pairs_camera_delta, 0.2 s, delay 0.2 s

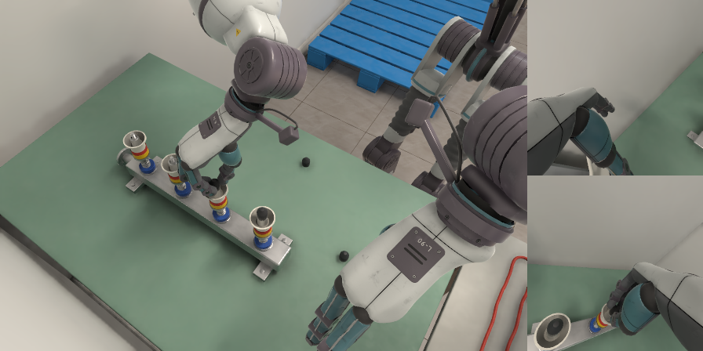R -92 13 721, 1 56 83, -96 23 -14, 6, tips 15 42 152, 33 66 154, 9 71 155. L 120 150 463, 2 55 83, 77 -54 35, 119, tips 21 13 152, 30 -130 154, 6 -130 154. Base. Camera 794, -2 -55 -83

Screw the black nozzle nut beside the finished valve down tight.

R: position x=-1 y=-2 z=+0 rotation rx=+0.8 ry=+4.6 rz=+6.7 grip=-6 thumb thumb_x=+16 thumb_y=+26 thumb_z=-9 index index_x=-2 index_y=-9 index_z=-4 middle middle_x=-1 middle_y=-14 middle_z=-7 | L: position x=-1 y=+0 z=+1 rotation rx=+0.0 ry=+0.1 rz=+0.0 | base forward=+0 left=+0 turn_left=+0.0
